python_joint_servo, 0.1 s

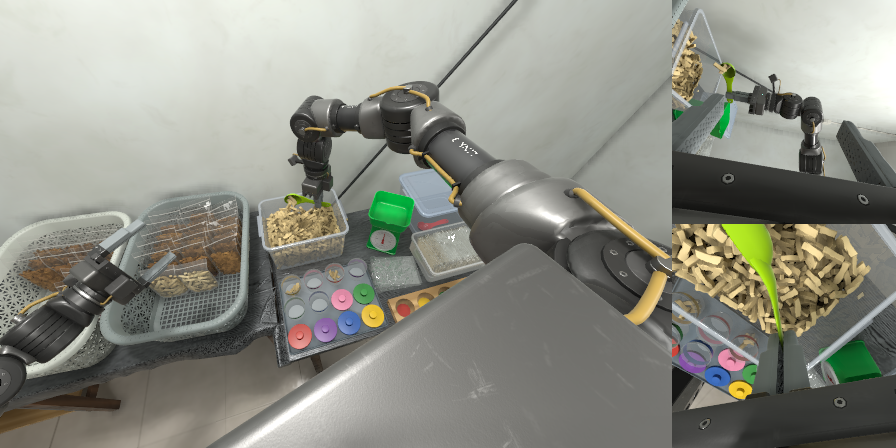R joints 84 23 -104 60 -74 5 -90, 621 -267 242, -2 1 -100, 63 -77 -3, 2. L joints 28 46 -42 106 -17 12 141, 567 147 391, 50 -87 0, 0 0 100, 110. Torso joints 900. Base. Head -30 52. Camera 116 -38 839, 53 -31 -79, -50 -87 0
right.servo_j([1.472, 0.396, -1.816, 1.055, -1.288, 0.084, -1.578])
right.gripper.move(0.002)
left.servo_j([0.482, 0.801, -0.728, 1.846, -0.290, 0.215, 2.459])
left.gripper.move(0.110)
torso.move(0.900)
base.move(0.000, 0.000, 0.000)
head.move(-0.525, 0.906)

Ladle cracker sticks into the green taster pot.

right.servo_j([1.483, 0.405, -1.819, 1.073, -1.282, 0.093, -1.625])
right.gripper.move(0.000)
left.servo_j([0.488, 0.772, -0.740, 1.839, -0.292, 0.194, 2.444])
left.gripper.move(0.075)
